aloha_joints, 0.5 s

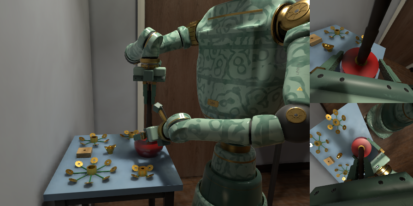R joints 74 25 -76 113 -152 127 163, 390 -70 206, 0 0 -100, -83 56 0, 15. L joints 37 25 -68 91 -96 37 -73, 390 -69 74, 4 -91 -42, -100 -5 -1, 100. Torso joints 369. Base. Camera 744 632 383, -46 -86 -23, -88 47 2
[0.645, 0.442, -1.193, 1.581, -1.674, 0.651, -1.280, 0.91, 1.287, 0.440, -1.326, 1.973, -2.646, 2.212, 2.838, 0.14, 0.369, 0.000, 0.000, 0.000]

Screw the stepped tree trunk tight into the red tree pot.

[0.645, 0.442, -1.193, 1.583, -1.678, 0.646, -1.278, 0.86, 1.289, 0.436, -1.335, 1.969, -2.642, 2.213, 2.828, 0.23, 0.369, 0.000, 0.000, 0.000]
